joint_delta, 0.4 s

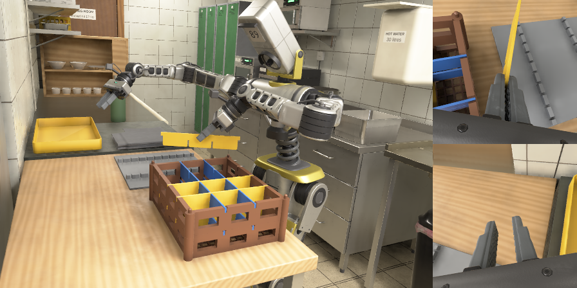R joints 124 76 -120 87 -79 44 -4, 573 -447 227, 75 16 -64, 21 -98 0, 20. L joints 92 34 -83 131 -123 72 64, 402 -9 185, 55 -45 -71, -63 -78 1, 3. Torso joints 424. Base. Camera 1075 920 497, -60 -75 -28, -79 61 6

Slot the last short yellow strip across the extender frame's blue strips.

R501500500500500501500500 L509550488494465577600497 B500500500
